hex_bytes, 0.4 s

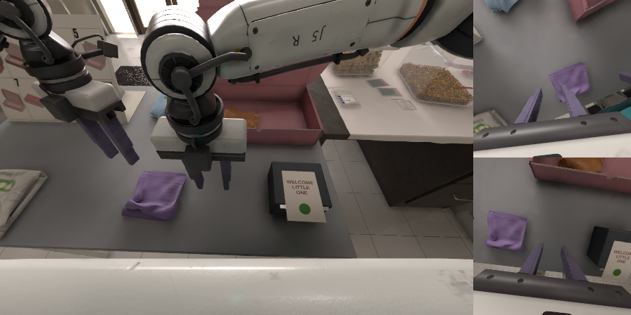R -50 333 168, 0 100 0, 100 0 -4, 46. L -267 319 232, 1 99 -14, 94 -5 -33, 51. Base. Head 0 55. Camera 1221, 0 82 57, 100 0 0

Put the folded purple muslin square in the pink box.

80D67583C800800800A3F6FE4E77768568C7B58990800800800800800
